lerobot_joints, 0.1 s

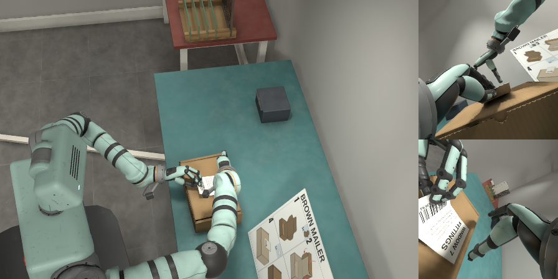R joints 94 26 -91 72 102 -22 -16, 575 120 129, 31 19 -93, 15 96 24, 81, tips 13 -10 103, 18 89 104, 3 90 105. L joints 21 50 -51 122 111 49 -76, 473 115 108, 69 -49 -53, -64 -6 -77, 0, tips 13 -33 104, 18 -42 105, 4 -44 104. Torso joints 242. Base. Camera 176 -687 1563, 22 54 -81, 94 -35 3
{"right_j1.pos": 93.7, "right_j2.pos": 25.8, "right_j3.pos": -90.6, "right_j4.pos": 72.2, "right_j5.pos": 101.7, "right_j6.pos": -22.1, "right_j7.pos": -15.8, "right_grip.pos": 100, "right_thumb_x.pos": 12.6, "right_thumb_y.pos": -10.4, "right_thumb_z.pos": 103.3, "right_index_x.pos": 17.9, "right_index_y.pos": 88.9, "right_index_z.pos": 104.3, "right_middle_x.pos": 3.3, "right_middle_y.pos": 89.5, "right_middle_z.pos": 105.5, "left_j1.pos": 21.2, "left_j2.pos": 50.1, "left_j3.pos": -50.9, "left_j4.pos": 122.3, "left_j5.pos": 111.3, "left_j6.pos": 48.6, "left_j7.pos": -75.5, "left_grip.pos": 0, "left_thumb_x.pos": 13.1, "left_thumb_y.pos": -33.1, "left_thumb_z.pos": 104.1, "left_index_x.pos": 17.9, "left_index_y.pos": -41.6, "left_index_z.pos": 105.3, "left_middle_x.pos": 3.9, "left_middle_y.pos": -43.5, "left_middle_z.pos": 104.0, "t1.pos": 242.3, "forward.pos": 0.0, "left.pos": 0.0, "turn_left.pos": 0.0}

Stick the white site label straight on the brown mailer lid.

{"right_j1.pos": 94.1, "right_j2.pos": 24.0, "right_j3.pos": -92.3, "right_j4.pos": 71.4, "right_j5.pos": 100.0, "right_j6.pos": -20.3, "right_j7.pos": -13.8, "right_grip.pos": 100, "right_thumb_x.pos": 13.0, "right_thumb_y.pos": -10.2, "right_thumb_z.pos": 103.3, "right_index_x.pos": 18.0, "right_index_y.pos": 89.1, "right_index_z.pos": 104.6, "right_middle_x.pos": 3.3, "right_middle_y.pos": 89.6, "right_middle_z.pos": 105.4, "left_j1.pos": 21.1, "left_j2.pos": 50.1, "left_j3.pos": -50.9, "left_j4.pos": 122.2, "left_j5.pos": 111.2, "left_j6.pos": 48.5, "left_j7.pos": -75.3, "left_grip.pos": 0, "left_thumb_x.pos": 14.6, "left_thumb_y.pos": -39.5, "left_thumb_z.pos": 102.1, "left_index_x.pos": 17.2, "left_index_y.pos": -36.4, "left_index_z.pos": 103.3, "left_middle_x.pos": 4.0, "left_middle_y.pos": -41.5, "left_middle_z.pos": 103.0, "t1.pos": 242.8, "forward.pos": 0.0, "left.pos": -0.1, "turn_left.pos": 0.0}
